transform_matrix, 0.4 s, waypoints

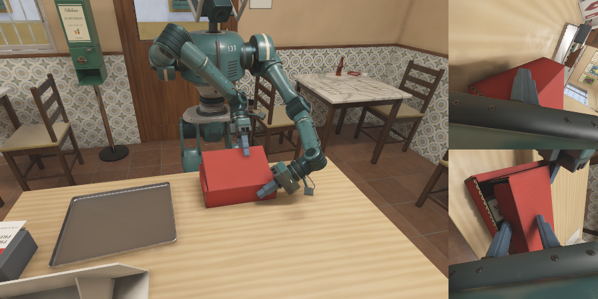R 446 41 975, 65 0 -76, 76 0 65, 43. L 589 62 904, 0 -82 -57, 0 -57 82, 0. Base. Camera 1172 -192 1474, -83 18 -54, 20 98 1
right matrix: 0.000 0.763 0.646 0.446 1.000 -0.001 0.001 0.041 0.001 0.646 -0.763 0.975; gripper: 0.043
left matrix: 1.000 -0.003 0.001 0.589 0.000 -0.575 -0.818 0.062 0.003 0.818 -0.575 0.904; gripper: 0.000
base: 0.000 0.000 0.000

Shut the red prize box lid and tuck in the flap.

right matrix: 0.008 0.864 0.504 0.440 1.000 -0.006 -0.005 0.040 -0.001 0.504 -0.864 0.969; gripper: 0.059
left matrix: 1.000 -0.002 0.001 0.589 -0.001 -0.573 -0.819 0.063 0.002 0.819 -0.573 0.903
base: 0.000 0.000 0.001
